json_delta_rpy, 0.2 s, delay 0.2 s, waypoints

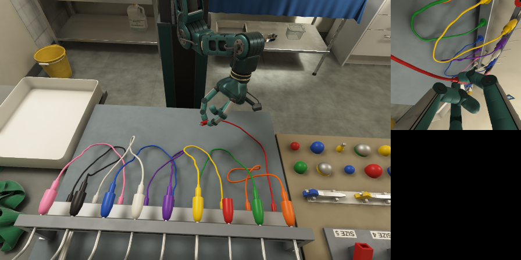R 432 111 1002, 52 -55 -65, 36 -55 76, 21, tips 0 29 106, 11 6 149, -12 7 150. Base. Camera 876 67 1526, -61 0 -79, -3 100 3

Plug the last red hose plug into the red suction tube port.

{"arm": {"position": {"x": 60.2, "y": 15.5, "z": -0.2}, "rotation": {"roll": -1.0, "pitch": 1.9, "yaw": 16.5}, "grip": 0.12, "thumb": {"thumb_x": 0.0, "thumb_y": 0.0, "thumb_z": 0.8}, "index": {"index_x": -20.9, "index_y": -12.0, "index_z": -15.9}, "middle": {"middle_x": 20.8, "middle_y": -11.9, "middle_z": -15.8}}}
